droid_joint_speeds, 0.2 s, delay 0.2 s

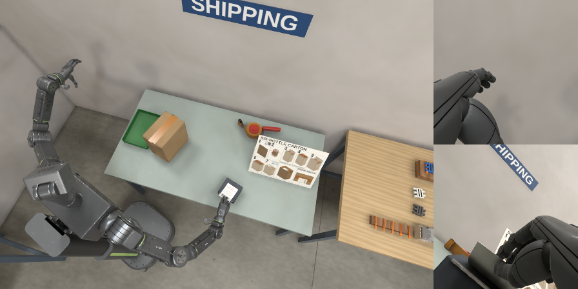R joints 4 51 -27 57 24 50 31, 515 -453 847, 82 23 -53, 51 14 85, 0, tips 13 34 103, 19 43 105, 3 41 105, -8 35 47, -18 35 43. L joints 24 68 17 90 57 -64 17, 539 582 1224, 50 1 -87, -81 -37 -46, 81, tips 12 32 89, 17 -110 89, 3 -111 91, -11 -111 88, -26 -105 70. Torso joints 782. Base. Camera 227 -595 2370, 33 23 -91, 58 -81 0

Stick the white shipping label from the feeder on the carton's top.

[-0.67, 0.49, 0.52, 0.82, 0.54, -0.31, -0.25, 1.00, 0.000, 0.000, 0.000, 0.000, 0.000, 0.000, 0.000, 0.000, 0.000, 0.000, 0.000, 0.000, 0.000, 0.000, 0.000, -0.03, -0.01, 0.03, 0.01, -0.01, 0.00, 0.00, 0.00, 0.000, 0.000, 0.000, 0.000, 0.000, 0.000, 0.000, 0.000, 0.000, 0.000, 0.000, 0.000, 0.000, 0.000, 0.000, 0.006, 0.000, 0.000, 0.00]
